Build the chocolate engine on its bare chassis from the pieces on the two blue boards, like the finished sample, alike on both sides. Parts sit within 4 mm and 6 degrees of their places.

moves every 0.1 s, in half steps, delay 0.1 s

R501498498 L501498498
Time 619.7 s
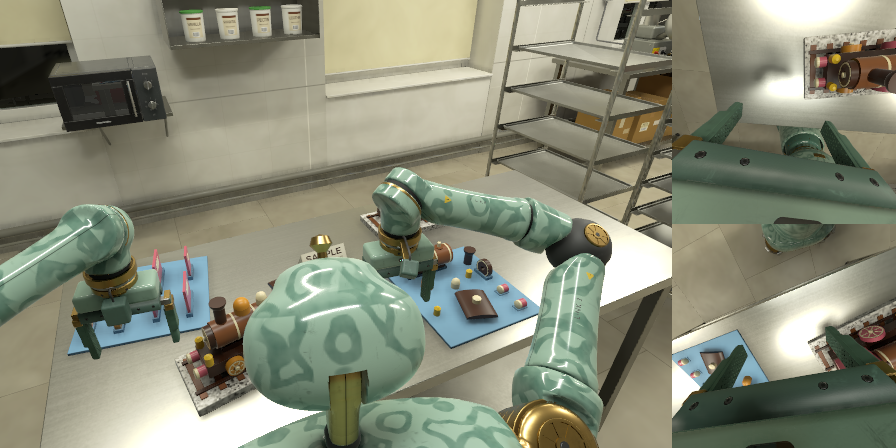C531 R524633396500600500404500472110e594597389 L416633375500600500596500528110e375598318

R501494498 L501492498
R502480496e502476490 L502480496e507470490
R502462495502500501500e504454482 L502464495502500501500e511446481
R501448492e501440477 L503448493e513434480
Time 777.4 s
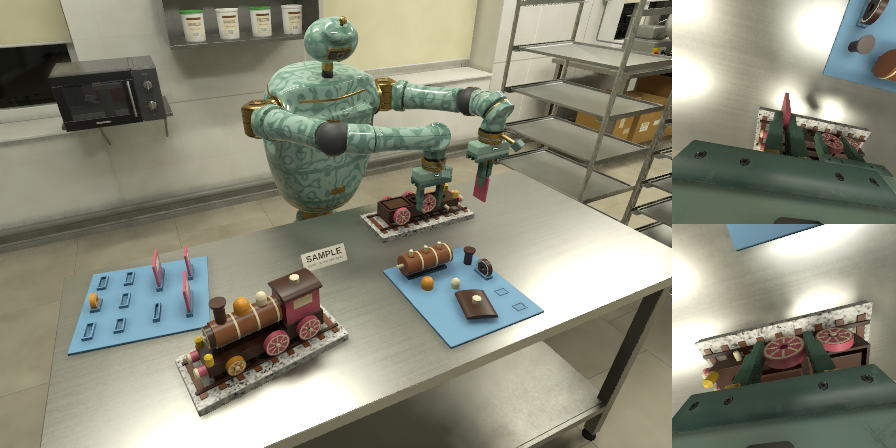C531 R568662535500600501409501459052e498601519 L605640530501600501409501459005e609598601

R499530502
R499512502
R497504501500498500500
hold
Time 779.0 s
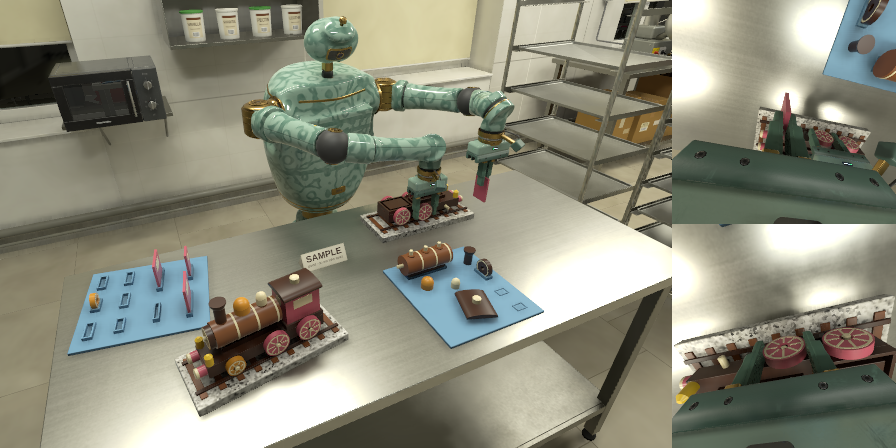C531 R566668540501600501409501459052e497604519 L605640530501600501409501459005e609598601

hold
hold
hold
hold
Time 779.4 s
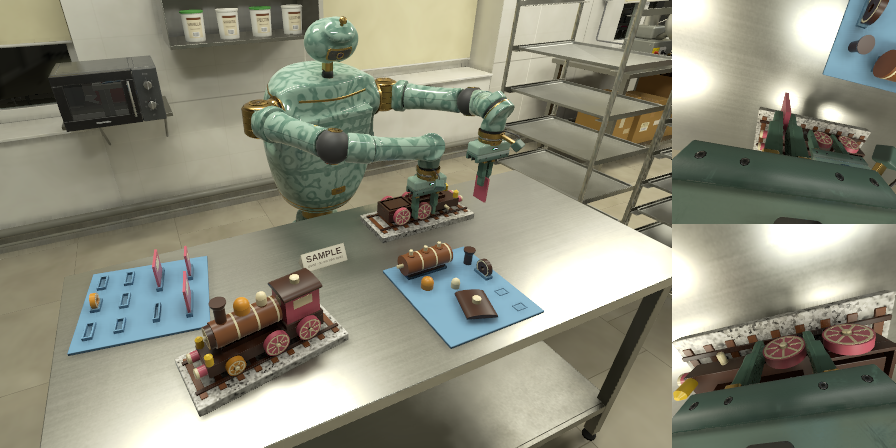C531 R566668540501600501409501459052e497604519 L605640530501600501409501459005e609598601

R499500502500500500511
hold
hold
hold
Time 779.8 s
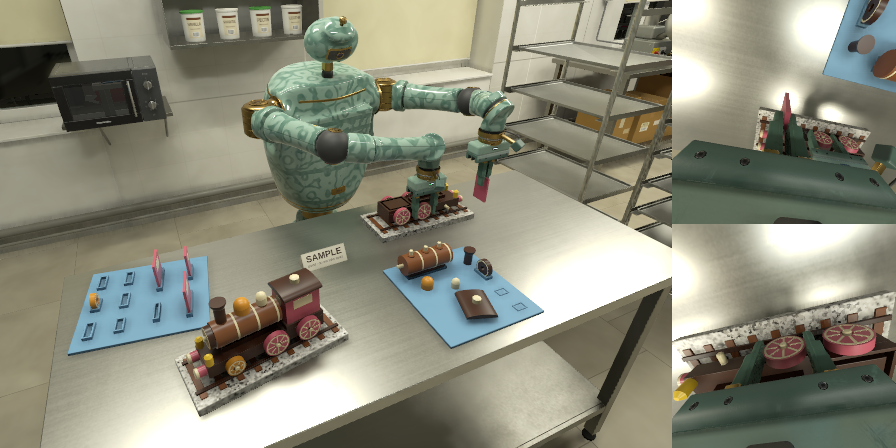C531 R566668540501600501409501458052e497604519 L605640530501600501409501459005e609598601

hold
hold
hold
hold
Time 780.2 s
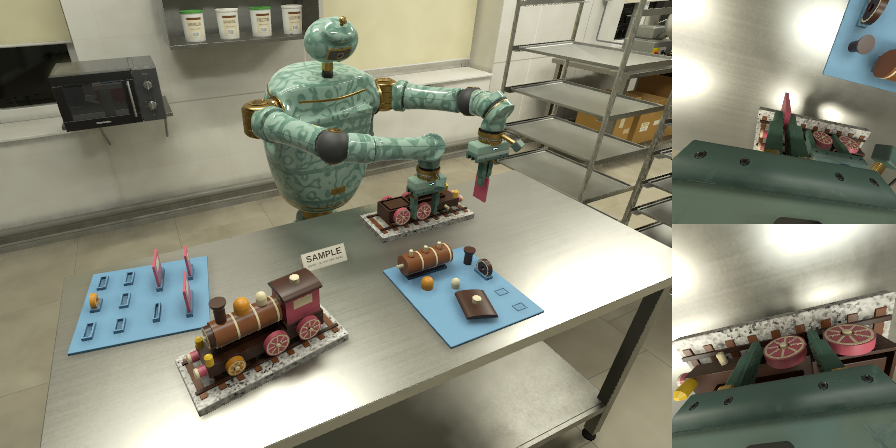C531 R566668540501600501409501458063e497604519 L605640530501600501409501459005e609598601

R499496502
R499488502
R499474502
R497454501
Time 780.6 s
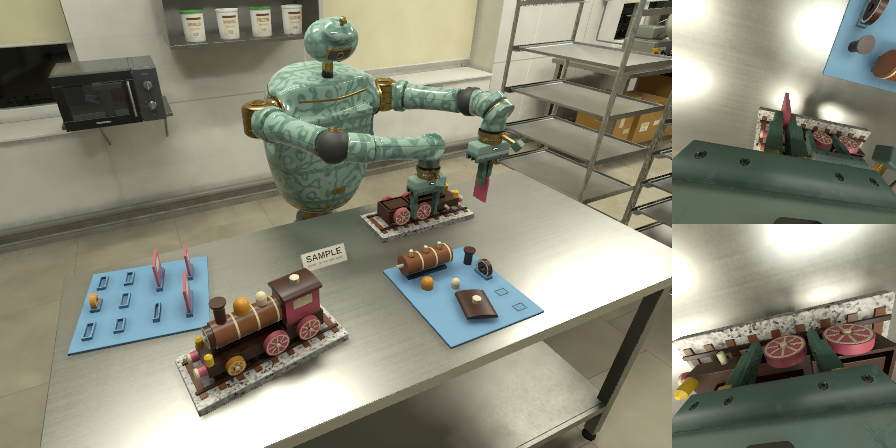C531 R566667540501600501409501458063e497602519 L605640530501600501409501459005e609598601

R495440498500502500500 L497498501
R484448486500506500500 L488498503
R468464473500512500500 L474500508
R447482457500518500500 L454502515
